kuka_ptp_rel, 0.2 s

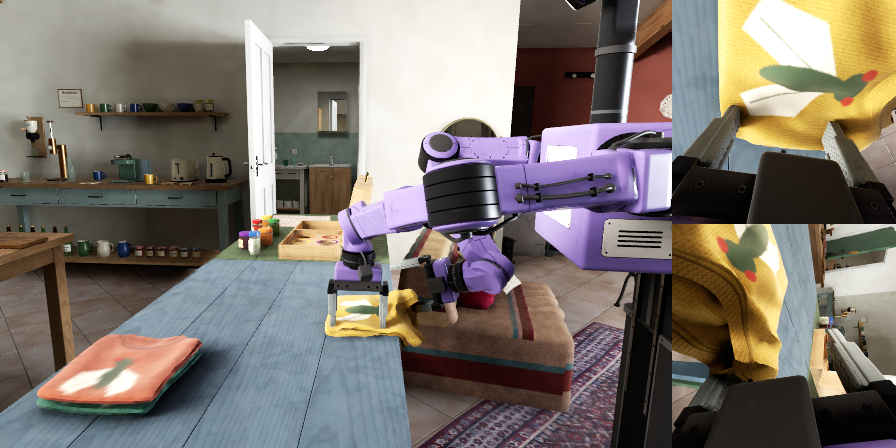R joints 98 -2 42 119 -95 -140 116, 443 -67 853, 91 -26 -31, 30 -8 95, 94. L joints 87 27 76 88 -67 -88 4, 528 78 823, 0 -1 -100, -99 -11 0, 94. Torso joints 732. Base. Camera 401 956 1197, 19 -96 -19, -98 -20 0

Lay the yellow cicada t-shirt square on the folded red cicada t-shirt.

R: PTP_REL {A1 -0.18, A2 0.95, A3 0.28, A4 -0.23, A5 -1.30, A6 0.56, A7 -1.39}
L: PTP_REL {A1 0.10, A2 0.02, A3 0.03, A4 0.06, A5 0.12, A6 -0.10, A7 0.05}
L: GRIP(93.7)
SET_torso({t1 -1.0})
